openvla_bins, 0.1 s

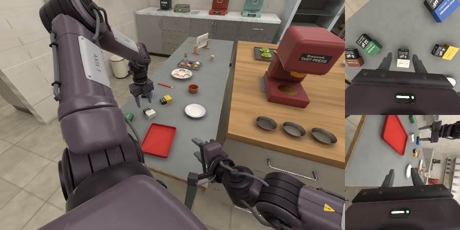R 85 114 517, -32 -20 93, -18 -95 -27, 45. L -152 -67 790, 0 74 68, 80 -41 44, 56. Camera 556, 0 -73 -68

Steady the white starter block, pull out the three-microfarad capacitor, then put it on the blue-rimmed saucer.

128 128 128 128 128 128 104 130 133 130 128 128 128 130
